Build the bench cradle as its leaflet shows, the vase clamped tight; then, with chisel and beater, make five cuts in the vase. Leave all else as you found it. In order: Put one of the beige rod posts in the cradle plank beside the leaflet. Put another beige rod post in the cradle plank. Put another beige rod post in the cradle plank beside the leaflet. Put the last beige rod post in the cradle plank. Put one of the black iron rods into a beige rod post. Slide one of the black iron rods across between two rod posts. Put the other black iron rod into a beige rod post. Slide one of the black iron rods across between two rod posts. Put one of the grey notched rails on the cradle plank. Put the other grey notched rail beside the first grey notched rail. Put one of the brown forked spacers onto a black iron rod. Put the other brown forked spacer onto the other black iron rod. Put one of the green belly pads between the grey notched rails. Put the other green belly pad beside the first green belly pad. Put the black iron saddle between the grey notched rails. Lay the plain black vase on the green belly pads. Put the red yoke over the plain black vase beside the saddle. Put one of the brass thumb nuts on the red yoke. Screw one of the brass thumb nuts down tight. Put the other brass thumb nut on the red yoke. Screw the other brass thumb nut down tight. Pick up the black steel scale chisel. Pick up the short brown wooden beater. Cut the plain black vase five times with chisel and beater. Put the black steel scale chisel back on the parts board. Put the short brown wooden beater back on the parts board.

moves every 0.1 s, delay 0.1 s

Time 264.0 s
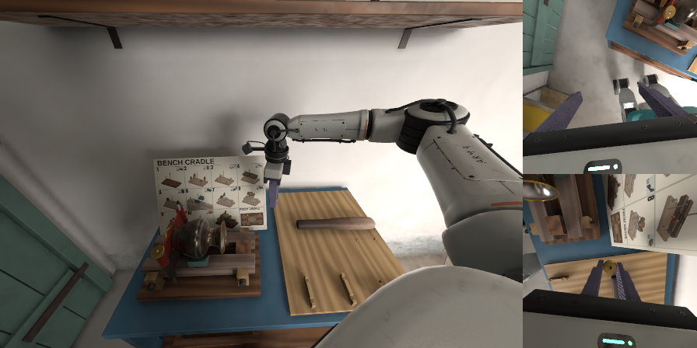C535 R509607361500600500517500599029e578529330 L420565246500600500584500554128e377518188 E467535

R469491493500469500500
R469490493500470501500
R470489493500470501500
R470490493500470500500e473494503
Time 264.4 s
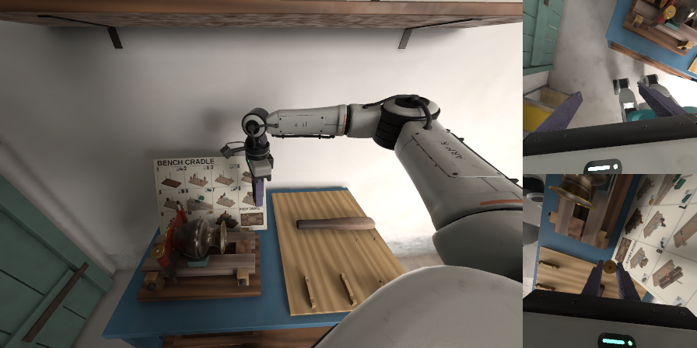C535 R495603358499600500470500595029e567528333 L420565246500600500584500554128e377518188 E467535

R470490493501470500500e472493502
R469490493501470500500e473496501
R470490493500470500500e472497500
R470490493500470500500
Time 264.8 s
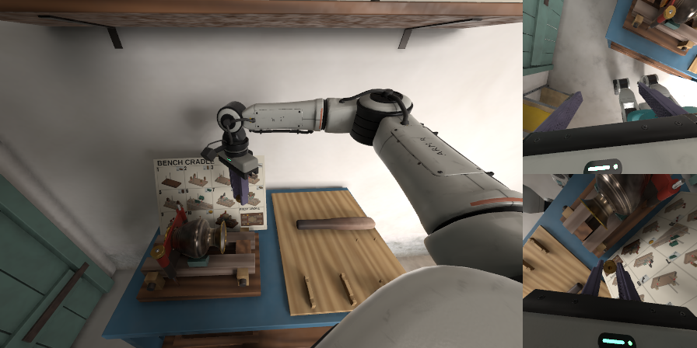C535 R482599355500600500430500571029e555526334 L420565246500600500584500554128e377518188 E467535

R469489494500470501500
R470490493500469500500
R470491493501469500500
R469490493501470500500
